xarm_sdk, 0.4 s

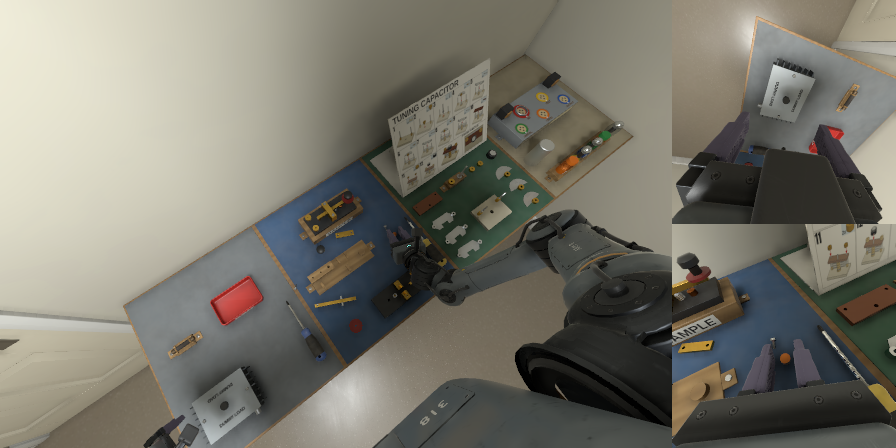R 354 -386 29, 76 -28 -59, -34 -94 0, 29. L 221 325 219, 11 -9 -99, 99 14 10, 94. Base. Head -36 69. Camera 205 -33 955, 29 -22 -93, -59 -81 0
right.set_servo_cartesian([354.1, -386.1, 29.3, 179.6, -54.1, -19.6])
right.set_gripper_position(259)
left.set_servo_cartesian([221.0, 324.9, 219.2, 174.2, 5.9, 97.2])
left.set_gripper_position(850)
base.move(0.0, 0.0, 0.0)
head.move(-36.4, 68.7)

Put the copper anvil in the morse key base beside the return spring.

right.set_servo_cartesian([353.4, -385.7, 29.2, 179.6, -54.0, -19.6])
right.set_gripper_position(0)
left.set_servo_cartesian([221.1, 324.7, 219.0, 174.2, 5.9, 97.2])
base.move(0.0, 0.1, 0.0)
head.move(-36.3, 68.7)
